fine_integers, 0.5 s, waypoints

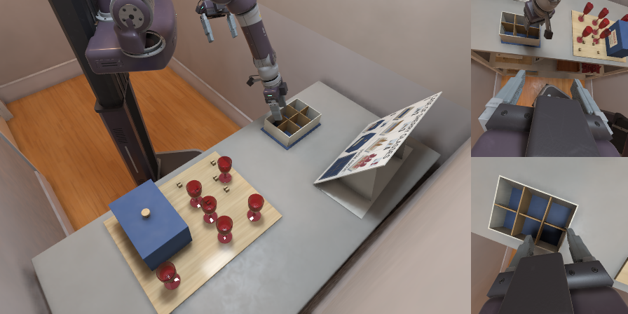R 510 -222 115, 33 -16 -93, -44 -90 0, 68. L 318 9 301, 22 -65 -73, -90 -43 11, 94. Base. Camera 226 -984 845, 9 61 -79, 99 -13 1
51044,-22197,11535,29291,-6748,5591,6790,31760,905,30056,21837,-13142,7680,9400,0,0,0

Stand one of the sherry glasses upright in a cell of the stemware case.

35658,-34995,14120,30487,-3034,5126,6790,31741,874,30061,21850,-13146,7701,9400,0,-7,4
